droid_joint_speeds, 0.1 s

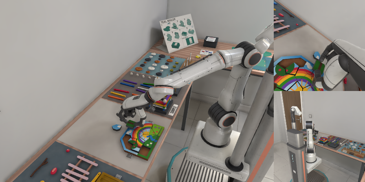R joints -42 -12 123 -46 45 47, 472 298 44, 6 7 -100, 99 10 7, 20, tips 24 37 155, 25 93 157, 9 64 89, -14 60 80, -31 59 73. Torso joints 255. Camera 87 960 787, 38 -73 -57, -89 -46 -1

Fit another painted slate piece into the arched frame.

[-0.75, -0.03, 0.04, -0.58, 0.50, 0.81, 0.96, 0.000, 0.000, 0.000, 0.000, 0.000, 0.000, 0.000, 0.000, 0.000, 0.000, 0.000, 0.000, 0.000, 0.000, 0.000, 0.000]
